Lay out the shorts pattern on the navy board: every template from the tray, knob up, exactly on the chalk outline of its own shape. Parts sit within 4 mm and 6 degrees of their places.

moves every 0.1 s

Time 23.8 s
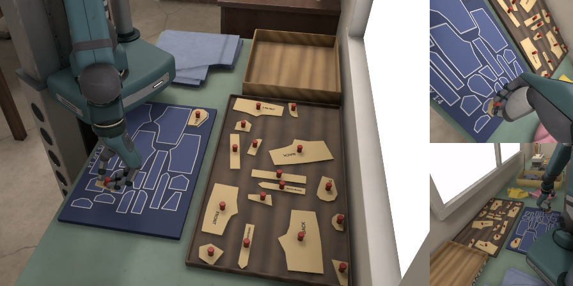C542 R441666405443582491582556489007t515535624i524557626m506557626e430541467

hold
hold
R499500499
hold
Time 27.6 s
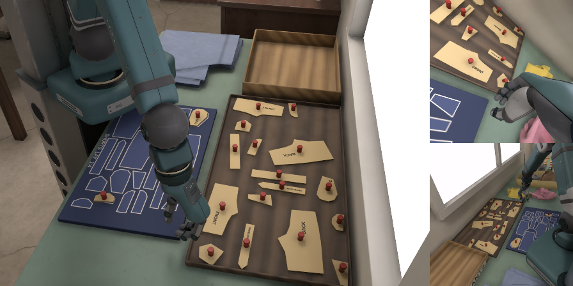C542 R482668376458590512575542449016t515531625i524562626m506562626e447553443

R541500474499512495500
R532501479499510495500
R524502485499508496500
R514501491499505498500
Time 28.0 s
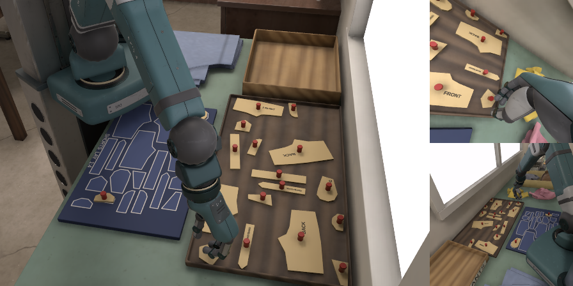C542 R495669368465592517570538439016t515531625i524562626m506562626e453559437

R507501496500502499500
R503500498
R501500500
hold
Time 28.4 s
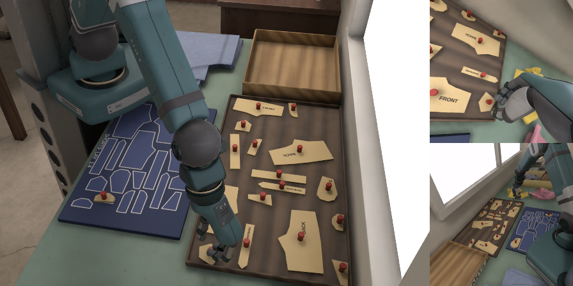C542 R496669367465592517569537438016t515531625i524562626m506562626e454560436

hold
R503506503
R505512506500499500500
R504515505
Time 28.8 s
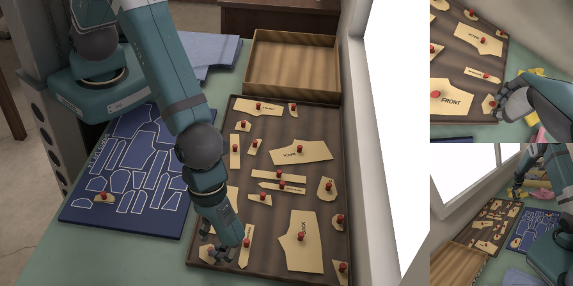C542 R497672368465592517570537439016t515531625i524562626m506562626e455561436

R502515502
R500512500
R500509500
hold
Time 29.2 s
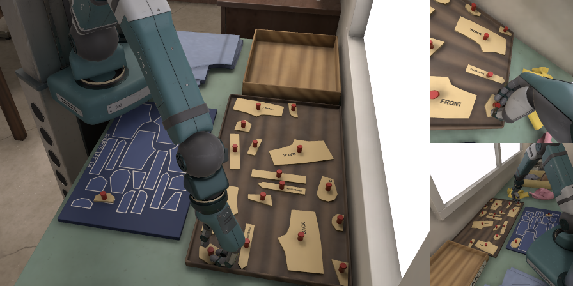C542 R498677369465592517570537439015t515531625i524561625m506562626e456563434

hold
Rt500506500i500495500m500494500
R500501500
Rt500506500i500495500m500494500
R500501500t500501499i500494499m500499499
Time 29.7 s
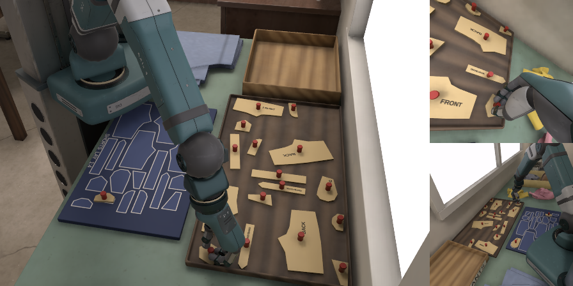C542 R498677369465592517570537439008t515534625i524557626m506558626e456563434

Ri500496500
Rt500505499i500500499m500498499
Ri500501500
hold
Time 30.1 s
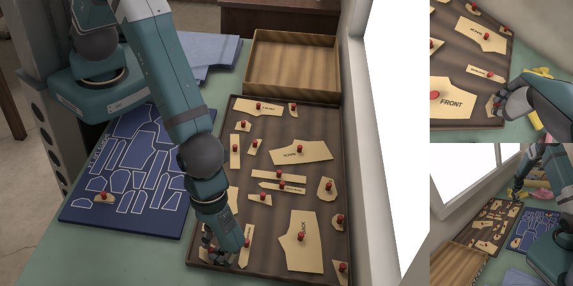C542 R498677369465592517570537439007t515535625i524556625m506558626e456563434

hold
hold
R500497500
R500491500
R500483500
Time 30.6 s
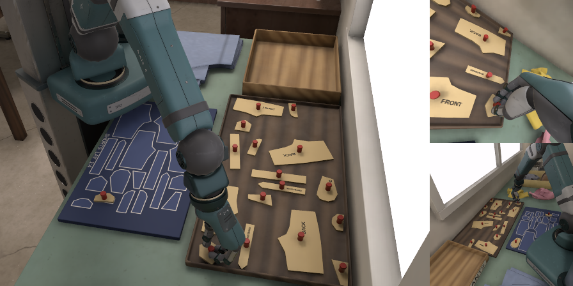C542 R498674369465592517570537439006t515536625i524556626m507558626e456562434

R500476500
R500476500
R500482500
R500491500
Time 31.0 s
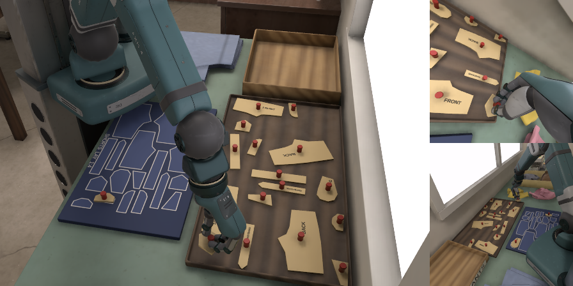C542 R498666369466592517570537439006t515536625i524557626m507558626e454559438

R500497500500500500500
hold
hold
B499500500
B491500500
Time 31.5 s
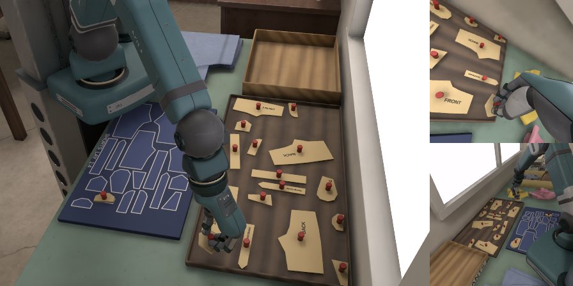C542 R497666369465592517570537439006t515536625i524557626m507558626e454558438

B476500500
B460500500
B450500501
B448500501
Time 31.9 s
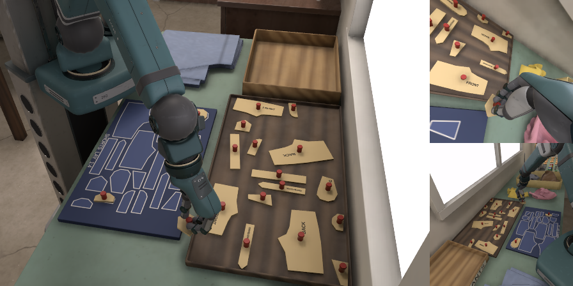C542 R485665381466592517570537439006t515536625i524557626m507558626e443558448

B453500501
B464500500
B481500500
hold
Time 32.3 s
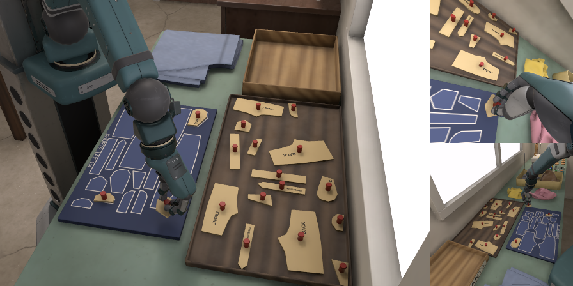C542 R475665390466593516570537439006t515536625i524557626m507558626e431558458

hold
hold
R499499500
hold
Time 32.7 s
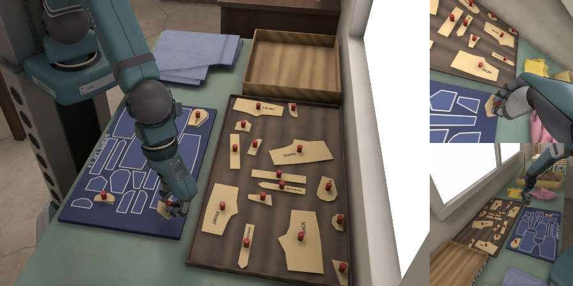C542 R476665389466592517570537439006t515536625i524557626m507558626e432558458

hold
hold
R499499501500501500500
R494499503500504499500
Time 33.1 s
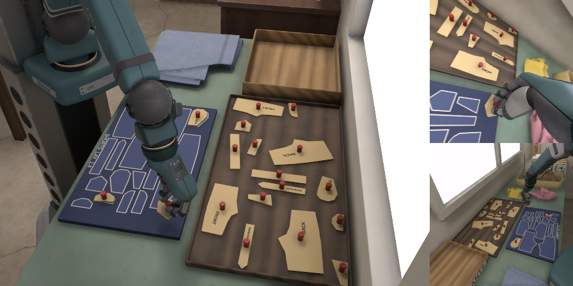C542 R475665389466592517569537438006t515536625i524557626m507558626e431558458

R486498506500508498500
R475497512500515496500
R465499517501522495500
R456500521502528494500
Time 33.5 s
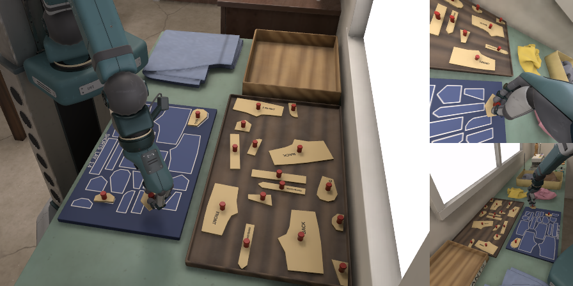C542 R464665395477594525554534423006t515536625i524557626m507558626e426553463

R451499524502532493500
R448499525502534493500
R447499525503534493500
R450499524504533494500
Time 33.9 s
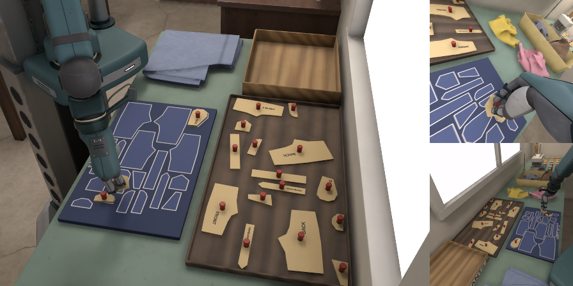C542 R444665406503594533514533407006t515536625i524557626m507558626e414546474

R454499522504531494500
R462500517503525496500
R472501512502518497500
R482502506502511499500
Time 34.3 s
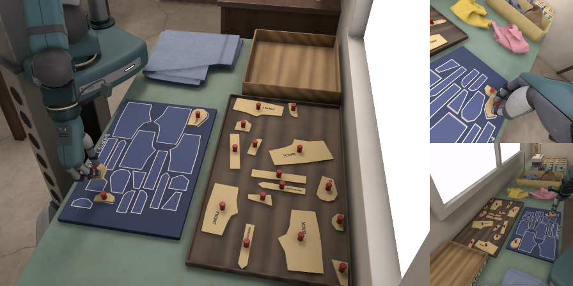C542 R431665413520592533485536408006t515536625i524557626m507558626e408542482

R490502503501506500500
R495501501
hold
hold
hold
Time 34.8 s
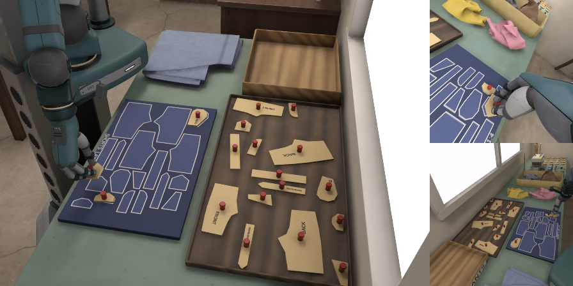C542 R430665414521592533482537409006t515536625i524557626m507558626e407542483

R499511499504499501500
R499520498506498502500
R499521498505499502500
R499514500
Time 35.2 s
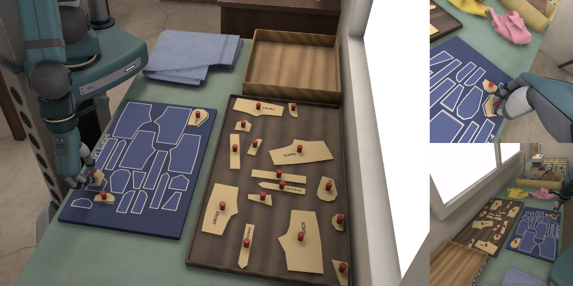C542 R429671413519590539482542411006t515536625i524557626m507558626e409544475

R500508501500500500500
R500504500
R500502499
R500501500t500502499m500498499
